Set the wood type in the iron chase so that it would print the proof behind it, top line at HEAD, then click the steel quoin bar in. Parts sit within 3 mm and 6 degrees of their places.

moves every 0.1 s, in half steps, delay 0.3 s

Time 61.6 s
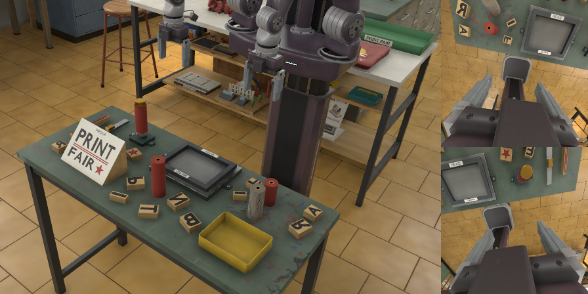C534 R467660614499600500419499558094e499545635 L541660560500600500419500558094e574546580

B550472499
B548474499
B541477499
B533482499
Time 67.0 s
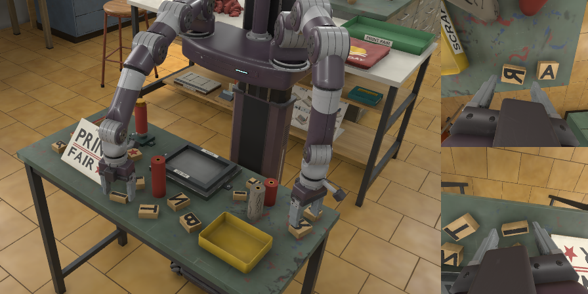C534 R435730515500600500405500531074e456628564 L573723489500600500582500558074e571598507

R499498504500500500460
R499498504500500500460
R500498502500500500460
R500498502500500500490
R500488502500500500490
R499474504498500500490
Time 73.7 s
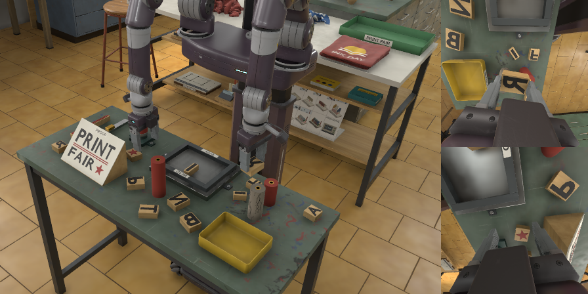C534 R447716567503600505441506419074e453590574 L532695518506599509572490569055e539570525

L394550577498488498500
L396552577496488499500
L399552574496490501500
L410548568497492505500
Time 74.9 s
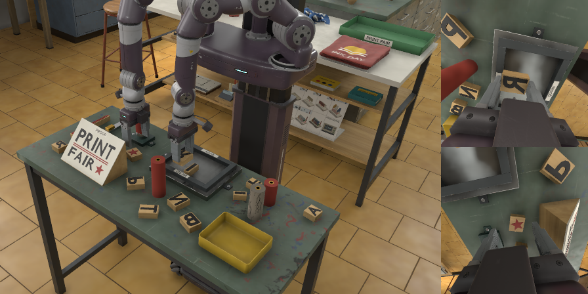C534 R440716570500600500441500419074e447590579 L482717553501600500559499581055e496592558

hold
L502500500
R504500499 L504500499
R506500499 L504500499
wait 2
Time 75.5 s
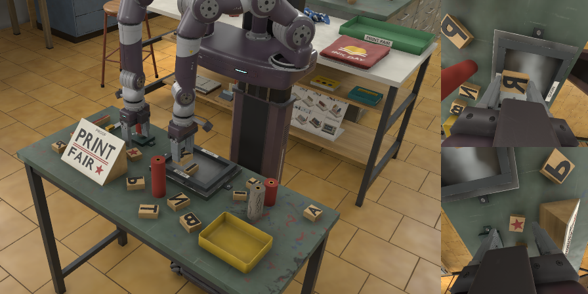C534 R440716570500600500441500419074e447590579 L482717553500600500559500581055e496592558

hold
L504506499
L508514498
L506524501
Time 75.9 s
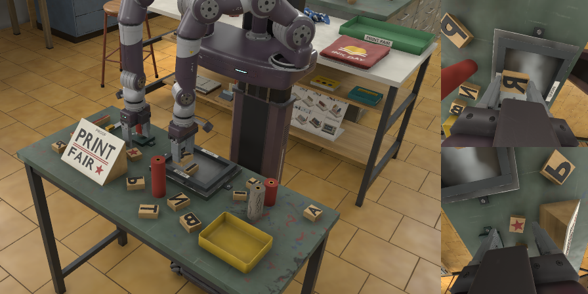C534 R441716570500600500441500419074e447590579 L482718553500600500559500581055e496592557

L504530501
L504526501
L502518500
L502512502
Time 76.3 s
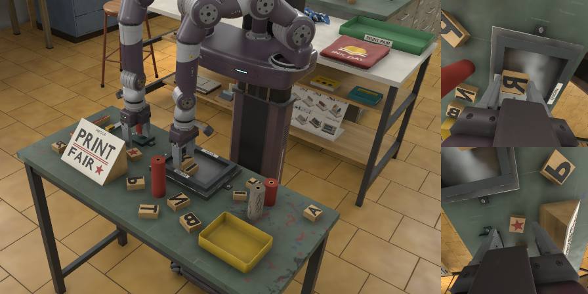C534 R441716570500600500441500419074e447590579 L483722553500600500559500581055e495595557

hold
L502502502
hold
hold
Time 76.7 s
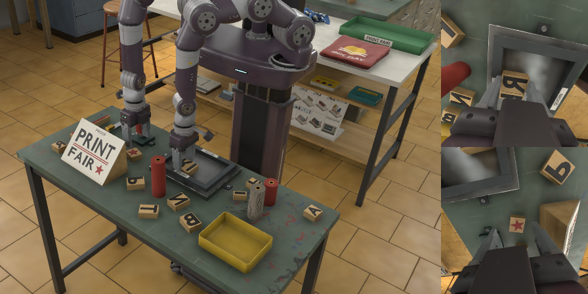C534 R441716570500600500441500419074e447590579 L483726553500600500559500581055e494600557

L502498500
hold
hold
hold
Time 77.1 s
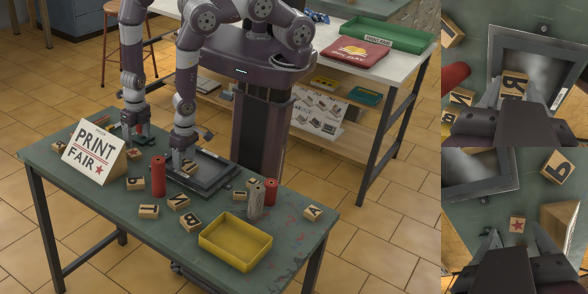C534 R441716570500600500441500419074e447590579 L483726553500600500559500581055e494600557

L502498502500500500519
hold
hold
hold
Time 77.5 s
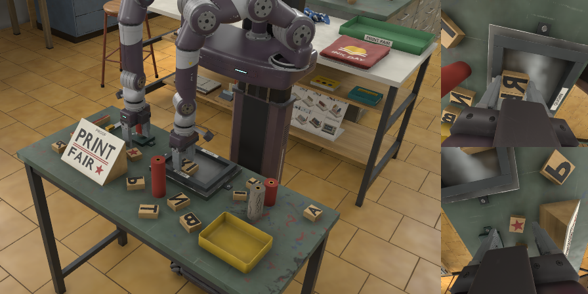C534 R441716570500600500441500419074e447590579 L483726553500600500559500581056e494600556

R506498499 L502494502
R519498494502502498500 L502480502
R534498485505506497500 L505460495
R550498473506514499500e541504479 L513432483500502500500
R560498463504526501500 L523418464500504500500
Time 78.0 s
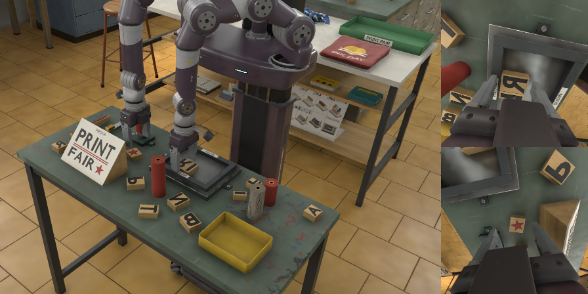C534 R441716570500600500441500419074e447590579 L483725553500600500559500581074e494599557

R558498453502536502500 L534432440500510500500
R549498441500544502500 L533460411500518500500
R528502431500550502500 L518502390500524498500
R508506429498550502500 L498536382500524498500
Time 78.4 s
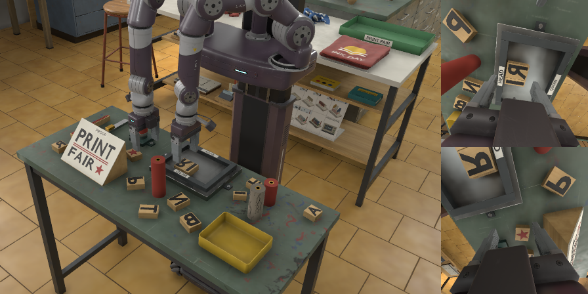C534 R450716564501600504432504426074e456590574 L485712549500600500560500580074e499587554

R485510428496546501500 L479558392498518498500
R466512434496538501500 L468562417498510500500
R455516442494528501500 L472548447498506500500
R454518455495518503500 L482528471
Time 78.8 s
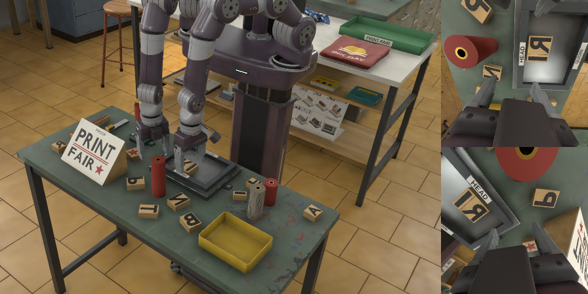C534 R457717550501600504411502455074e464593568 L489711527500600501572499569074e506588539

R463514471 L492510489
R476508483
hold
R498500500498500500500
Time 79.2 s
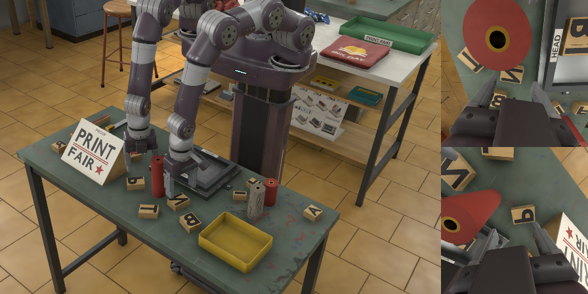C534 R448720536500600501403501476074e460601566 L483722513501600501576499565074e505601532

hold
hold
hold
R502498502
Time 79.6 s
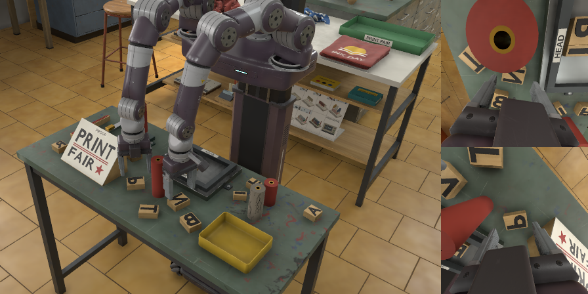C534 R445722534500600500403500477074e458604566 L482722513500600500576500565074e505602532

hold
L500510502
L496524503500498500500
L496532503
L498532502
L500524502
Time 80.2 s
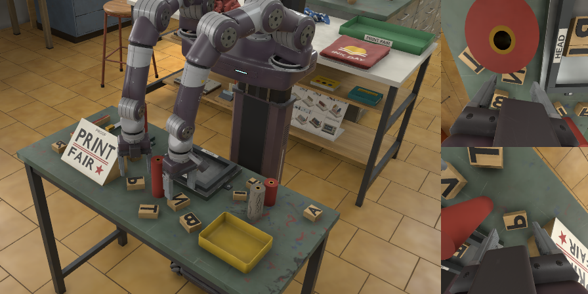C534 R445722534500600500403500477074e458604566 L482723513500600500576500565074e505603532

L500514502
hold
hold
L502498502
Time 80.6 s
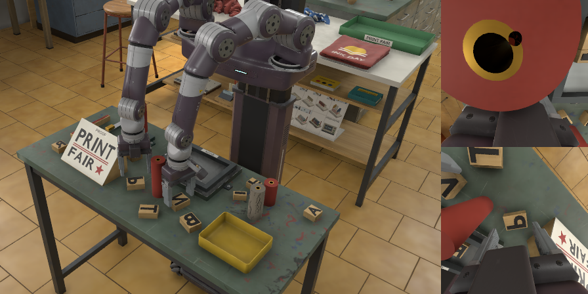C534 R445722534500600500403500477074e458604566 L482730513500600501575499566074e504609532

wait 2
L502498502498500500460
L500498502498500500460
L500498500500500500460
hold
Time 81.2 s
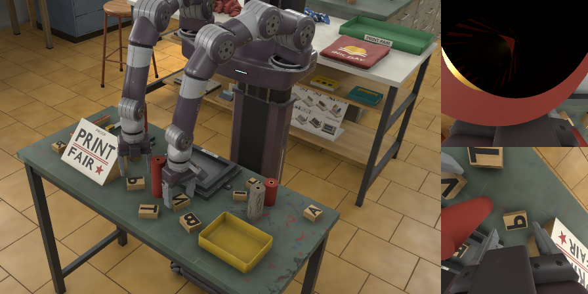C534 R445722534500600500403500477074e458604566 L482731513500600500575500566074e504610532

hold
hold
L501498504500500500490
L500498502500500500490
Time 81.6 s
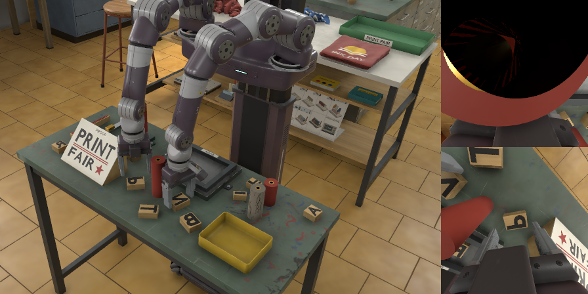C534 R445722534500600500403500477074e458604566 L482731513500600500575500566074e504610532

L502498502500500500490
L502486502
L500468502
L500444502
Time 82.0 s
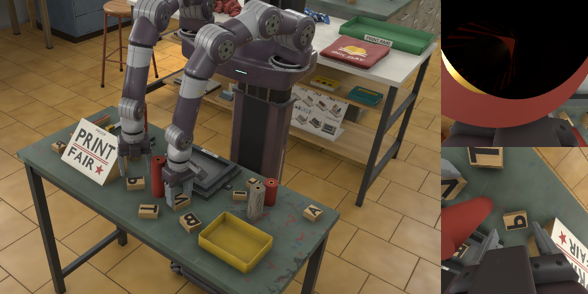C534 R445722534500600500403500477074e458604566 L482731513500600500575500566055e504610532

L503424504
L510432516500498500500
L520454537500494500500
L534478564502486500500
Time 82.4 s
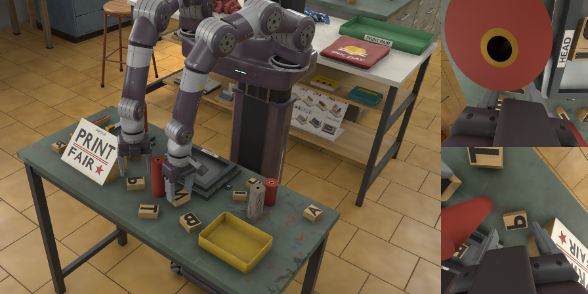C534 R445722534500600500403500477074e458604566 L482724513500600500575500566055e504604532

L545492589502476500500
L549504596500474500500
L546514591502480500500
L535516568502488500500
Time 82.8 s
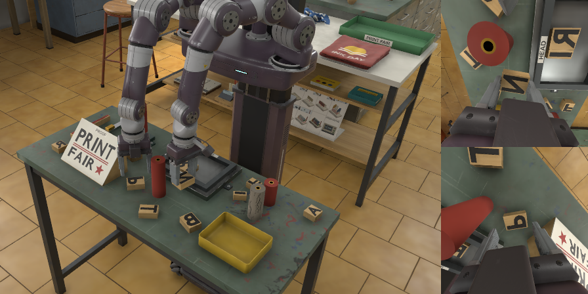C534 R445722534500600500403500477074e458604566 L486714521500600500571500570055e506591537

L523512542
L513506522
Le508506507
Le507504503
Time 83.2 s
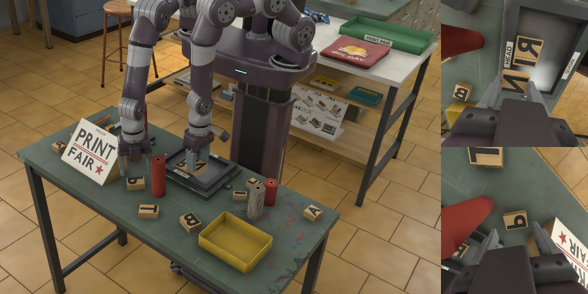C534 R445722534500600500403500477074e458604566 L495716540500600500560501580055e504590545

Le507504503
Le507504503
Le507504503
Le507504503
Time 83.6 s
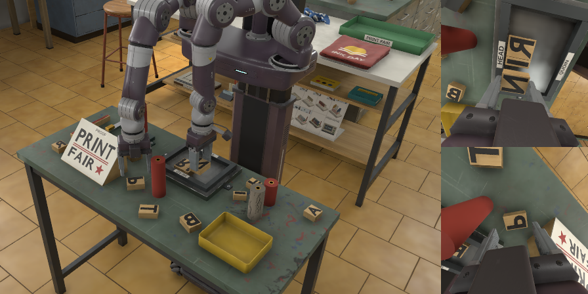C534 R445722534500600500403500477074e458604566 L497717542500600500559500580055e504591546

Le507504503
Le507504503
Le507504503
Le507504503
L500498502
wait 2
R498512502 L500506502
R498526502 L500516502
R498532502 L500524502
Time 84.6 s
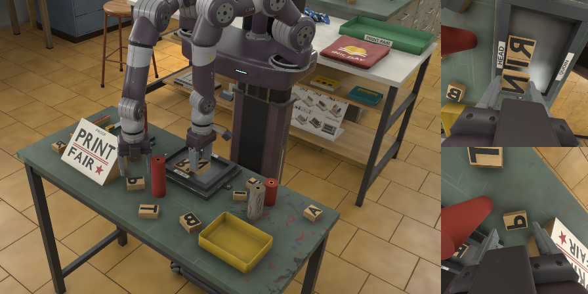C534 R445722534500600500403500477074e458604566 L497717542500600500560500580055e504591546

R498532502 L500528502
R500522500 L500524500
R502510500 L502520502
R502504502 L502512502
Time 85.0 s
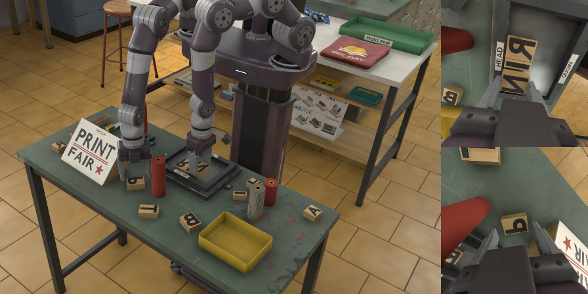C534 R444728534500600500403500477074e458609566 L497722542500600500560500580055e503594546

L500504502
hold
Le519506510
Le519506510
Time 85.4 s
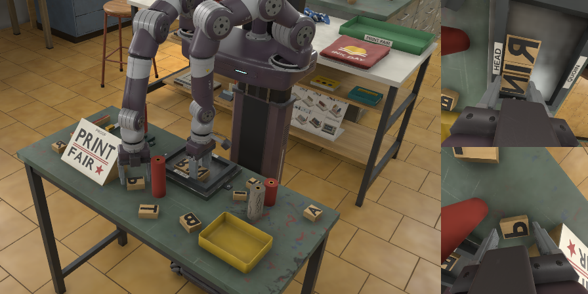C534 R444731534500600500403500477074e457612565 L497726542500600500560500580055e502599545

hold
hold
Le513504505
hold
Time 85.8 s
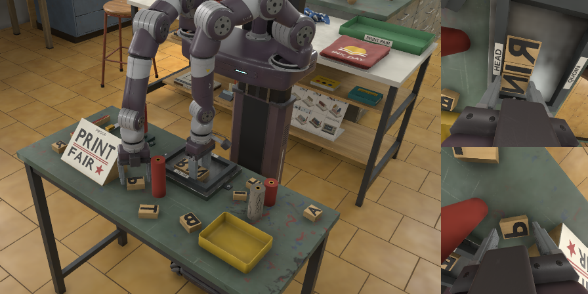C534 R444730534500600500403500477074e457612565 L496726542500600500560500580055e503599546

hold
R500498502500500500460 L502500502500500500519
R500498502500500500460
R502498502500500500460
R502498502500500500490
R500494502500500500490 L502496502
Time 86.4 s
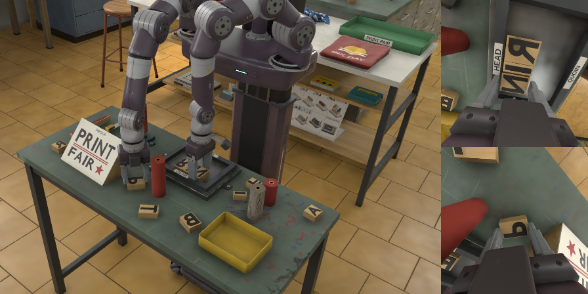C534 R444730534500600500403500477055e457612565 L497726542500600500560500580074e503599546

R500482502500500500490 L502482502
R503466504 L500466498
R505440515500498500500 L497452486
R509422531500492500500 L494448473500506500500
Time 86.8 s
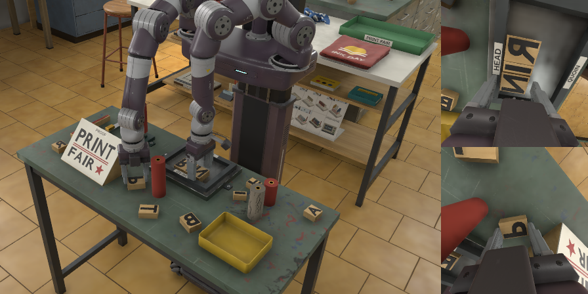C534 R444730534500600500403500477055e457612565 L497725542500600500560500580074e503599546

R520436555500474500500 L485464446500522500500
R534460577502454500500 L471486422500540500500
R556480584502434500500 L453496402500562498500
R580496579502422500500 L435500393498578498500
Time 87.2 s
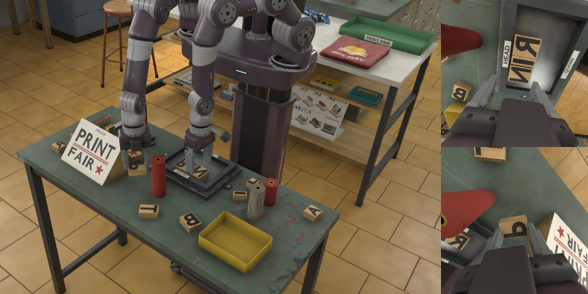C534 R446717539500600499404499472055e458599568 L495716538500600500563500578074e505590545

R588508557502436500500 L420506402498580500500
R585514537502454500500 L409514415498576500500
R566514521502474500500 L408522433498558500500
R541512510 L418526452498538502500
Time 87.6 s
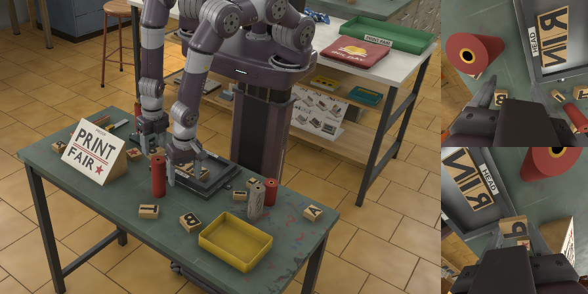C534 R459714555500600499429499430055e463589571 L483715516500600501592499539074e506594536

R522506506 L439522470498520502500
R509502504 L460514486
L481506496
hold
